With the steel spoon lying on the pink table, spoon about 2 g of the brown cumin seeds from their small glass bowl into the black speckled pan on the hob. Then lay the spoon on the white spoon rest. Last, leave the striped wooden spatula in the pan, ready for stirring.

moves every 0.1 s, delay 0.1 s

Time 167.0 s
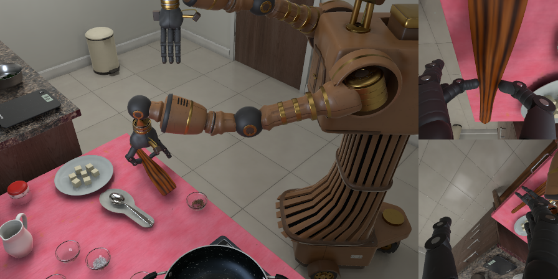C539 R468639546500600500496500400126t500425645i523574647m500574647r477574647e543609575 L442717491495600507418500443029t500525629i523420645m500478631r477422645e530674487

hold
R500499500
R500500501e500498500 L500499501
L500500501
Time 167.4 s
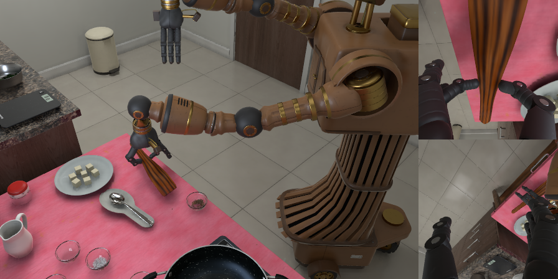C539 R468639546500600500496500400126t500425645i523574647m500574647r477574647e543609575 L442717491495600507418500443029t500525629i523420645m500478631r477422645e530674487

hold
R501499500
hold
hold
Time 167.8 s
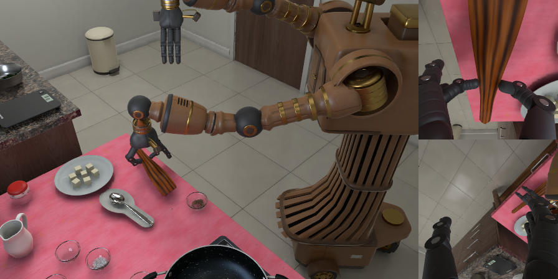C539 R468639546500600500496500400126t500425645i523574647m500574647r477574647e544608575 L442717491495600507418500443029t500525629i523420645m500478631r477422645e530674487

hold
hold
hold
hold
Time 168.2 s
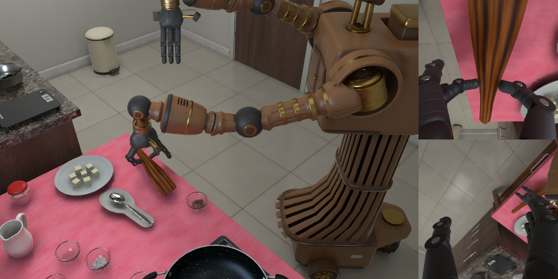C539 R468639546500600500496500400126t500425645i523574647m500574647r477574647e544608575 L442717491495600507418500443029t500525629i523420645m500478631r477422645e530674487

hold
hold
hold
hold
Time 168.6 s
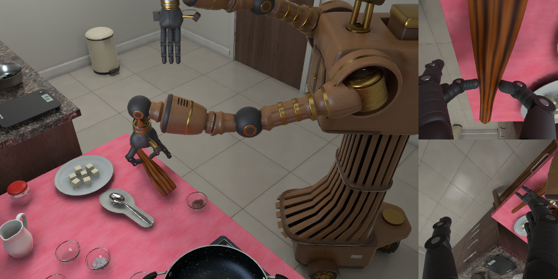C539 R468639546500600500496500400126t500425645i523574647m500574647r477574647e544608575 L442717491495600507418500443029t500525629i523420645m500478631r477422645e530674487

hold
hold
hold
hold
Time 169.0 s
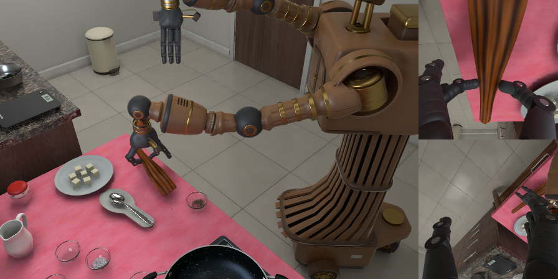C539 R468639546500600500496500400126t500425645i523574647m500574647r477574647e544608575 L442717491495600507418500443029t500525629i523420645m500478631r477422645e530674487

hold
L501498500
hold
L499499500
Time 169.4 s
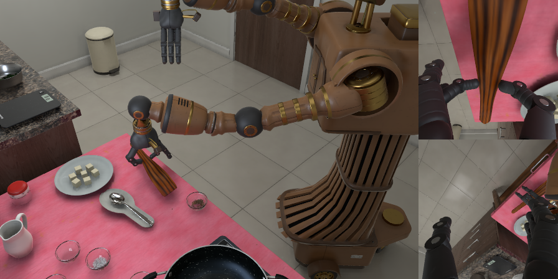C539 R468638545500600500496500400126t500425645i523574647m500574647r477574647e544608575 L443717491495600507418500443029t500525629i523420645m500478631r477422645e530674487

L499497495499500502500
L499492488498499504500
L499486476497497507500
L498480465497497510500
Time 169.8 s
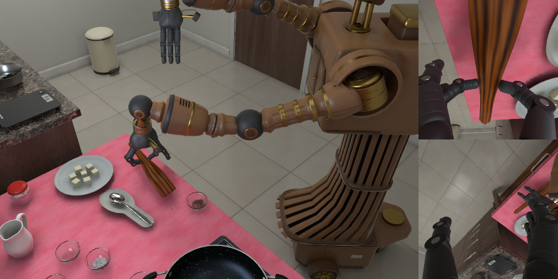C539 R468639546500600500496500400126t500425645i523574647m500574647r477574647e544608575 L442715487491599505419495442029t500525629i523420645m500478631r477422645e530675486

L500476457497497512500
L503473454497498513500
R501499499 L506472454498499512500
L508472454499501511500
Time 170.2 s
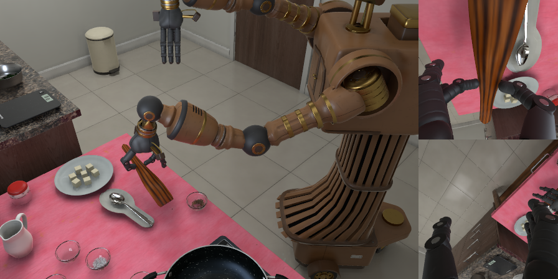C539 R468639546500600500496500400126t500425645i523574647m500574647r477574647e544608575 L442704468472596500424478439029t500525629i523420645m500478631r477422645e534683476

L509472454500501511500
L509471454500501511500
L510473454500501509500
L511474454500500507500
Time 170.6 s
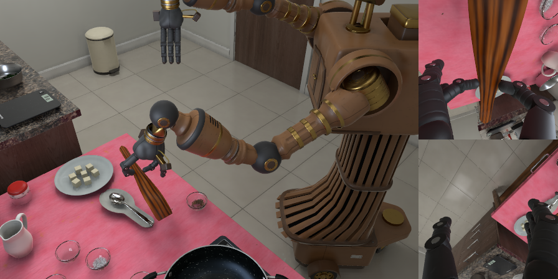C539 R468638545500600500496500400126t500425645i523574647m500574647r477574647e544608575 L446690445455590500428464441029t500525629i523421645m500478631r477422645e542686455

L512478452499498503500
L513482451499497499500t500493497m500514493
L514485451499496495500
L515487450498495492500
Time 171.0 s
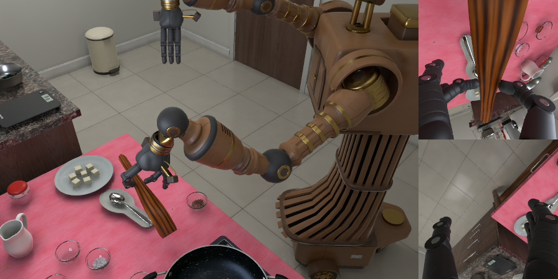C539 R468638545500600500496500400126t500425645i523574647m500574647r477574647e544608575 L451682424456590497430464438029t500525629i523421645m500478631r477422645e545678442

L516488450498494491500
L516489452500494492500
L517493457502494494500
R500500500 L517499462505495495500
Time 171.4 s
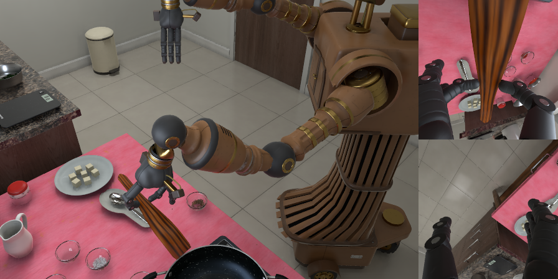C539 R468638546500600500496500400126t500425645i523574647m500574647r477574647e544608575 L457678405466594495431472433029t500525629i523421645m500479630r477422645e545669437

R499501500 L516506467508496497500
R500500500 L517510473510496500500
L519512476512497501500
L519513477512498501500
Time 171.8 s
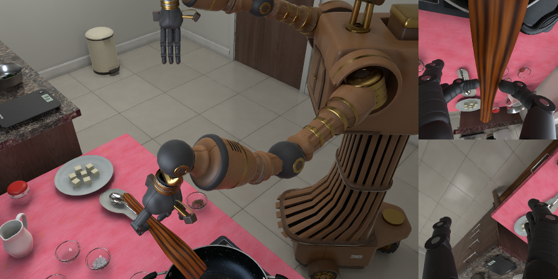C539 R468639546500600500496500400126t500425645i523574647m500574647r477574647e543609575 L466682390469595508435485425029t500525629i523421645m500479630r477422645e550662428

L519514477512498502500
L517514479512498502500
L514514482509498501500
L511512487506499501500
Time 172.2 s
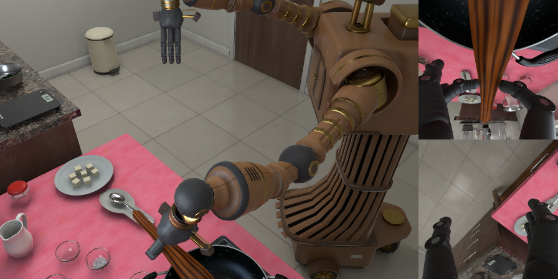C539 R468639546500600500496500400126t500425645i523574647m500574647r477574647e544608575 L473688382467592522438496422029t500525630i523421645m500479630r477422645e555659423

R500499501 L508510492504499501500
L505508496
L502506498
L501503500
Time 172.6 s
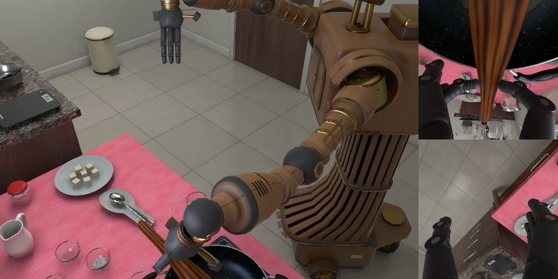C539 R468638546500600500496500400126t500425645i523574647m500574647r477574647e544608575 L475692379465590526438499421029t500525630i523421645m500479630r477422645e557659420

L501501500
L501500500
hold
hold
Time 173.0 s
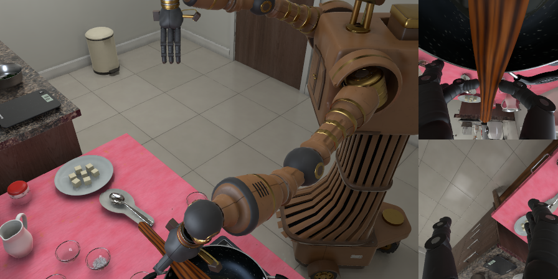C539 R468638546500600500496500400126t500425645i523574647m500574647r477574647e544608575 L476693379465590526439499421029t500525630i523421645m500479630r477422645e558660420

hold
hold
hold
hold
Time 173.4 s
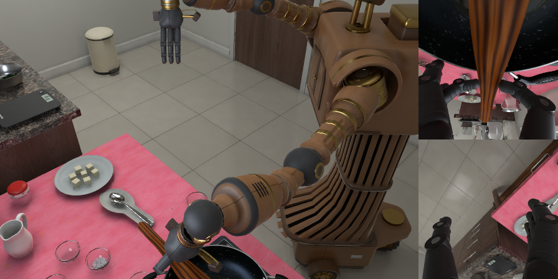C539 R468638546500600500496500400126t500425645i523574647m500574647r477574647e544608575 L475693379466590526438499421029t500525630i523421645m500479630r477422645e558660420

hold
hold
R500499500 L501499500
R499500501 L498500501
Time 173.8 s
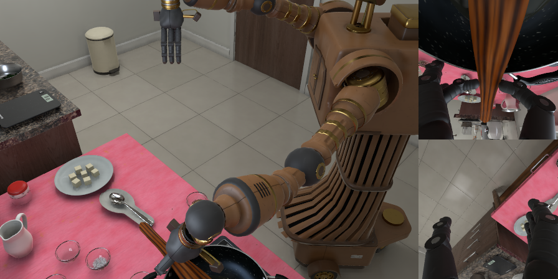C539 R468638545500600500496500400126t500425645i523574647m500574647r477574647e543609575 L476693378465590526439499421029t500525630i523421645m500479630r477422645e558660420

hold
Lt500495498m500507497
Lt500499500m500501500
R501499500 Lt500502500m500499500
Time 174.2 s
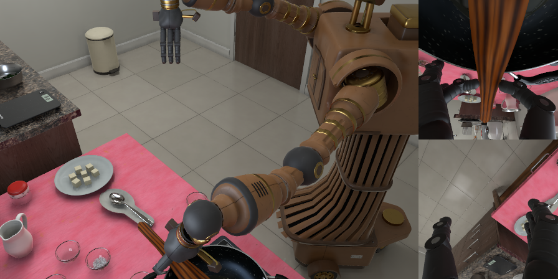C539 R468639546500600500496500400126t500425645i523574647m500574647r477574647e543609575 L475693379466590526438499421029t500526630i523421645m500479630r477422645e557659420

R501500499 L502499499t500503500m500497500
Lt500505500m500496500
R501499500 Lt500509501i500491495m500490501r500491495
Lt500509504i500486492m500488505r500485491
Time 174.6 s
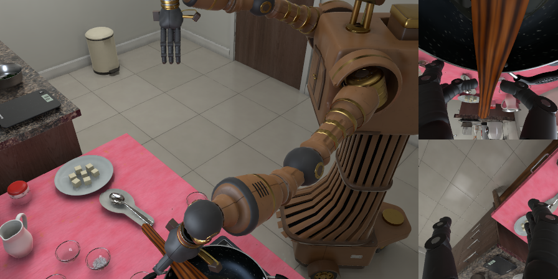C539 R468638545500600500496500400126t500425645i523574647m500574647r477574647e543609575 L476693379466590526438499421038t500530630i523419644m500474631r477421644e558659420

Lt500507503i500483489r500483490
Li500486490r500485490
Lr500489492
Li500494495
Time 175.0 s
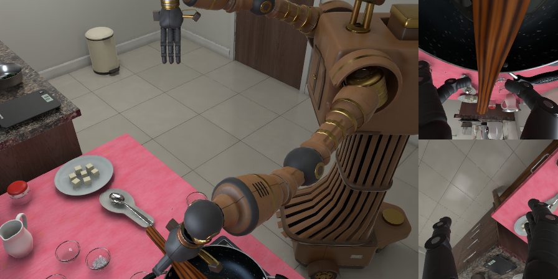C539 R468638546500600500496500400126t500425645i523574647m500574647r477574647e543608575 L476693379466590526439499421054t500536633i523401632m500465636r477402633e558659420

Lr500496497
Lt500500501i500498498r500498498
hold
R500500500 L500497501i500499499
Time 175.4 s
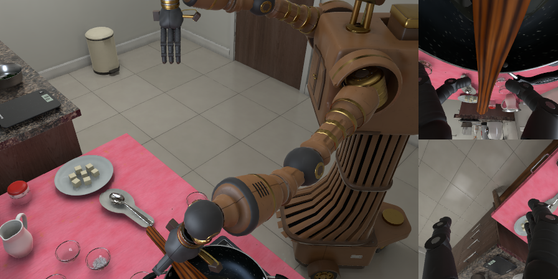C539 R468638546500600500496500400126t500425645i523574647m500574647r477574647e543608575 L476693379466590526439499421055t500537634i523399630m500465636r477398630e558659420

L501493500i500498498
L503487501499500502500i500497497
L506479502497500503500
R501499500 L507476505495499503500
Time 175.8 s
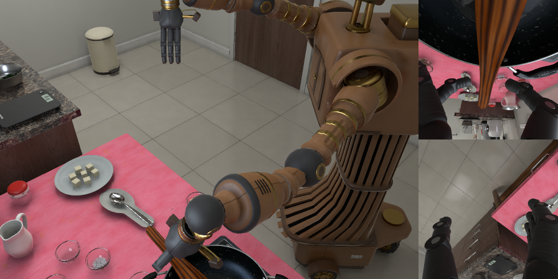C539 R468638546500600500496500400126t500425645i523574647m500574647r477574647e543609575 L477688379464590524439496421055t500537634i523399631m500465636r477398629e560661419

R500500500 L506477509494496503500
L506478515493494503500
L508478520490493503500
L508479524489492503500
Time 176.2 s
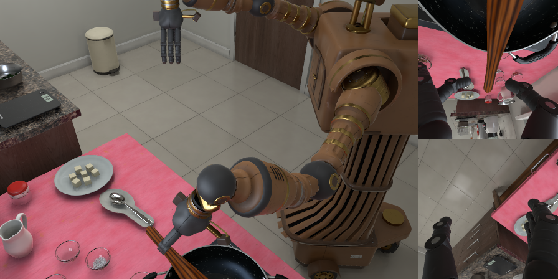C539 R468639546500600500496500400126t500425645i523574647m500574647r477574647e543610575 L479679384459590512445485418055t500537634i523400631m500465636r477398629e567667415

L508482527488492504500
L508486529487491504500
L508488529487491503500
L508489528487492503500
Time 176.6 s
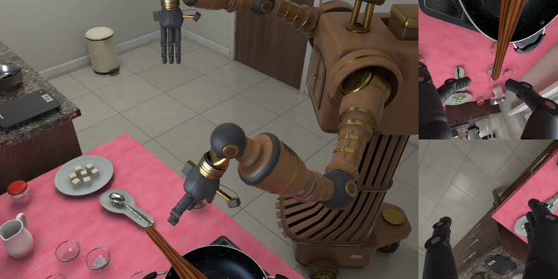C539 R468638546500600500496500400126t500425645i523574647m500574647r477574647e544608575 L483671397454587484459463416055t500537634i523400631m500465636r477398629e578672410

L507492523489493502500
L504495516492495501500
L502497508
L501498502499499500500
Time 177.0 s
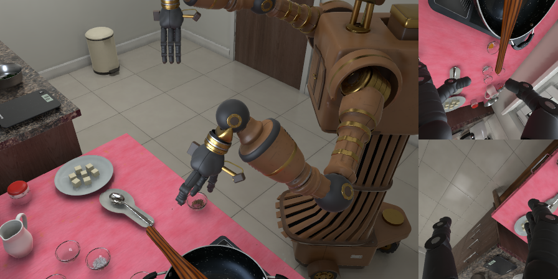C539 R468638546500600500496500400126t500425645i523574647m500574647r477574647e544607575 L485669404453583470467452419055t500537634i523400631m500465636r477398629e577675412

R500499499 L500499500500500500500
hold
hold
hold
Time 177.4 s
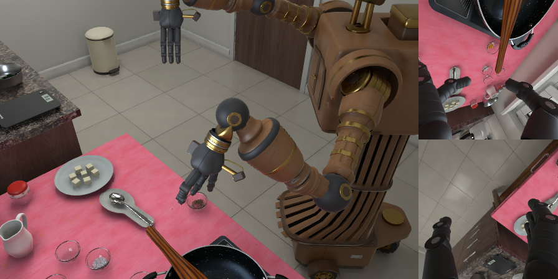C539 R468638546500600500496500400126t500425645i523574647m500574647r477574647e543609575 L485669404454583470467452419055t500537634i523400631m500465636r477398629e576676413

L501500500
hold
hold
hold
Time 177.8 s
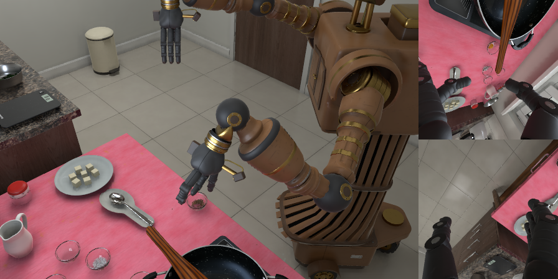C539 R468638546500600500496500400126t500425645i523574647m500574647r477574647e543609575 L485669404453583470467452419055t500537634i523400631m500465636r477398629e577676413

hold
hold
L501499500
R501499500
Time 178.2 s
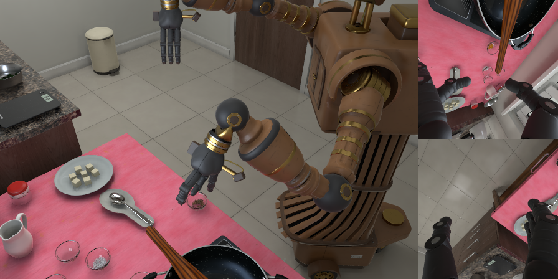C539 R468639545500600500496500400126t500425645i523574647m500574647r477574647e543609575 L485669403454583470467452419055t500537634i523400631m500465636r477398629e577676413

L500499500
R499501502e501496501 L499500501
hold
hold
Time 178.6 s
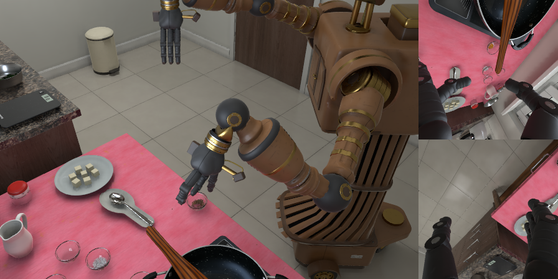C539 R468639546500600500496500400126t500425645i523574647m500574647r477574647e543609575 L485669404454583470466452419055t500537634i523400631m500465636r477398629e577676413

R501499500
hold
R500500499
done
